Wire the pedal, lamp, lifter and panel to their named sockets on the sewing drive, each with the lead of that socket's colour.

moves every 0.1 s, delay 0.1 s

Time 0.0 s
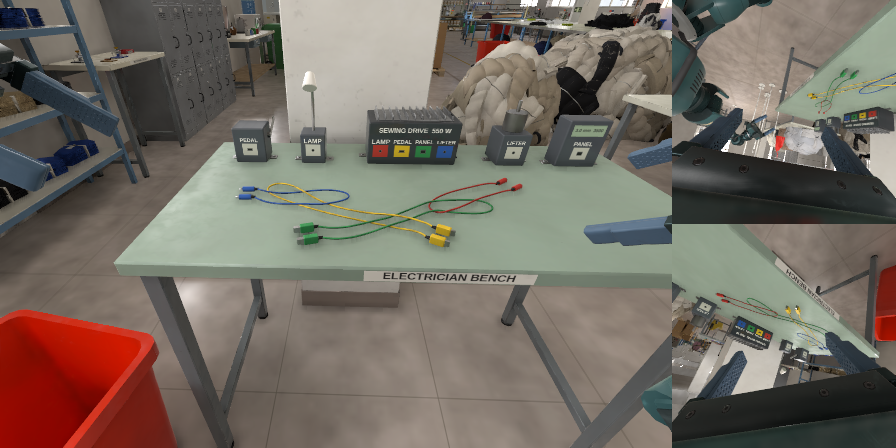C533 R580544333473563573435544438110e623533227 L448526318579561510486501599110e382538257 E478534

hold
R500498500 L500498500
R500492500e500492500 L500492500e500492500
R500483500e500483500 L500483500e500483500
R500476500e500478500 L500476500e500477501
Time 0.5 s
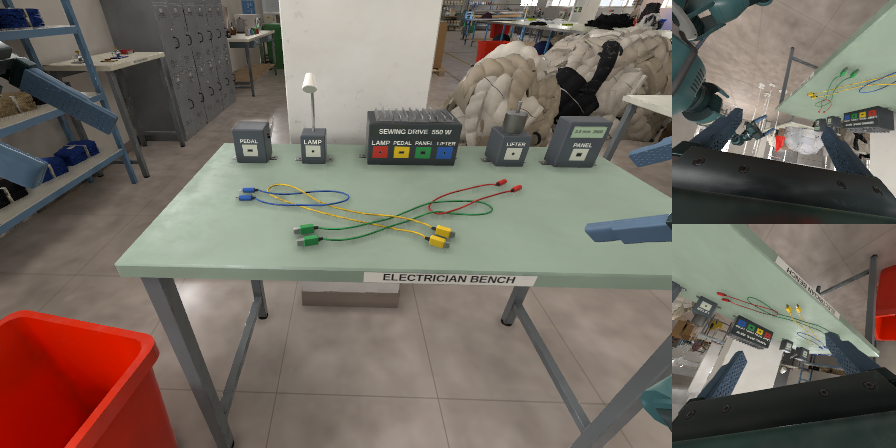C533 R580544333473563573435544438110e623533227 L448526318579561510486501599110e382537257 E478534

R500475500e500478501 L500475500e501477501
R500479500e500481501 L500479500e501480501
R500482500e500483501 L500482500e500482500
R500483500e500483500 L500484500e500483500
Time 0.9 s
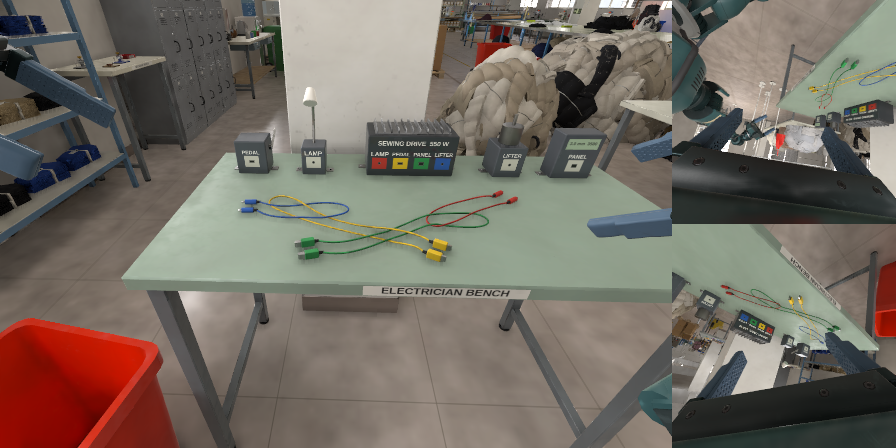C533 R580542332473563573435544438110e624532227 L448524319579561510486501599110e383536257 E478534

R500483500e500483500 L500483500e500483500
R500483500e500483500 L500483500e500483500
R500483500e500483500 L500482500e500482500
R500483500e500482500 L500483500e500483500
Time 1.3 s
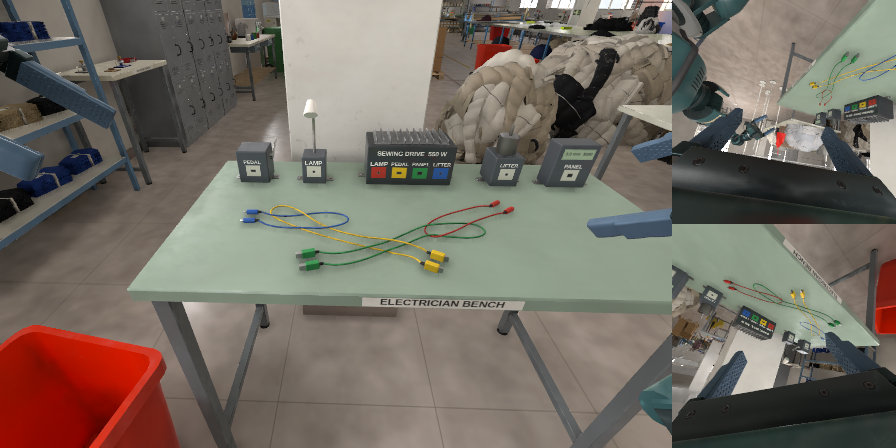C533 R580542332473563573435544438110e624532227 L448524319579561510486501599110e383536257 E478534

R500486500e500482498 L500486500e499484499
R500493500e499488498 Le497490498
hold
hold
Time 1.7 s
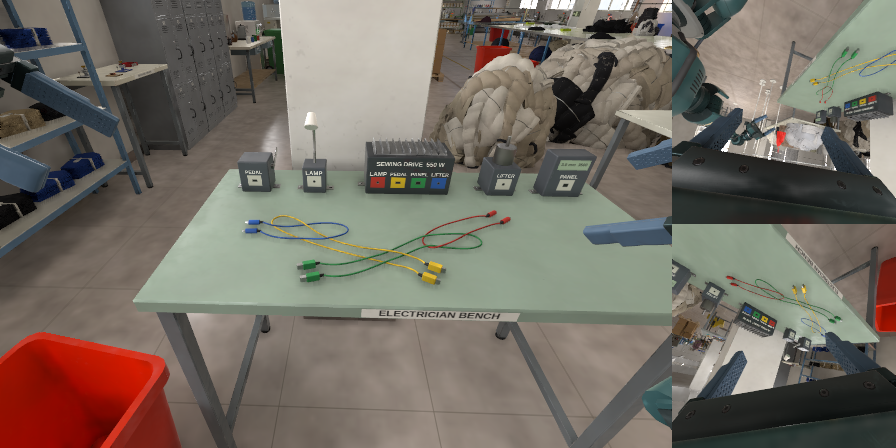C533 R580545333473563573435544438110e623533227 L448527319579561511486501599110e382538256 E478534

hold
hold
E501501
E517508
E545522
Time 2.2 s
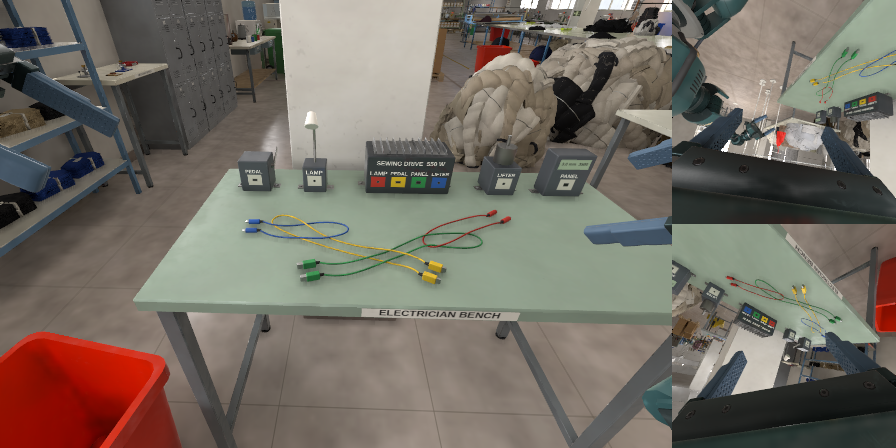C534 R581544332474563573434544439110e623533225 L449526319579561510487501599110e383538258 E478534

E577537
E597547
E596546
E574536
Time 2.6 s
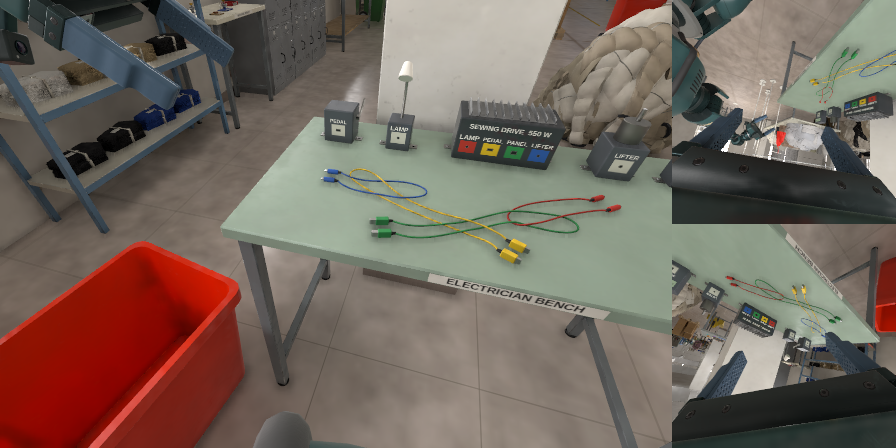C543 R611541299500563578417544465110e615530185 L483523333577561482522501598110e399534298 E498544

hold
hold
hold
hold
